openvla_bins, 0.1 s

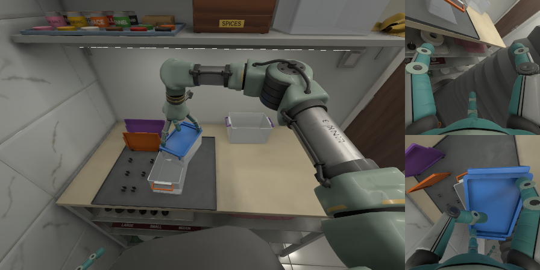R -104 -24 598, -11 61 78, 51 71 -48, 114, tips 0 21 120, 76 44 143, -73 44 144. L -241 369 379, 69 -19 70, 44 -66 -61, 142, tips 0 82 147, 71 -41 147, -71 -41 147. Base. Camera 640, 0 -74 -67

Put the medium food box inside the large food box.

116 136 130 129 116 120 254 128 128 128 128 128 128 128 128 128 128 128 128 128 128 128 255 128 128 128 128 128 128 128 128 128 128 128 128
